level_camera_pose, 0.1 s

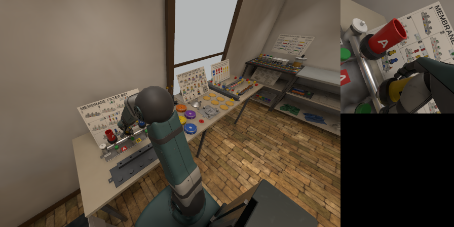R -298 611 525, 12 97 22, -86 -1 51, 70, tips 15 4 125, 24 89 125, 6 89 125. Base. Head -38 41. Camera 709, 0 65 76, 100 0 0
R426653381512597522414499551070t500500500i500500500m500500500 B500500500 E500500

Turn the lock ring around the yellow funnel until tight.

R425653381514593533408500539061t500504500i500495500m500495500
